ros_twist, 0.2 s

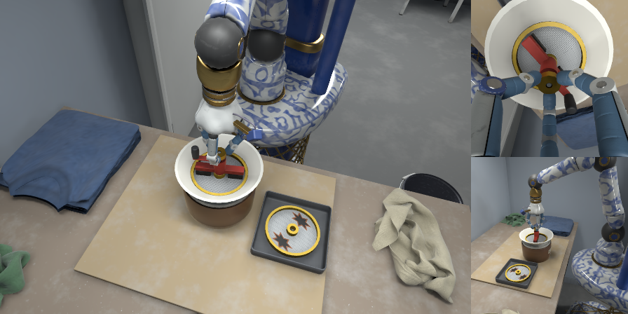R 446 136 1004, 0 -1 -100, 80 -61 1, 23, tips 0 -20 145, 16 9 145, -17 10 145. Base. Camera 789 416 1507, -53 -37 -76, -60 80 4

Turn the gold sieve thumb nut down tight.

twist: {linear: {x: 0.001, y: -0.002, z: 0.001}, angular: {x: 0.05, y: 0.01, z: -2.23}}
gripper: {position: 0.008}
thumb: {thumb_x: 0.000, thumb_y: 0.000, thumb_z: 0.000}
index: {index_x: 0.000, index_y: 0.000, index_z: 0.000}
middle: {middle_x: 0.000, middle_y: 0.000, middle_z: 0.000}
cmd_vel: {linear: {x: 0.000, y: 0.000}, angular: {z: 0.00}}
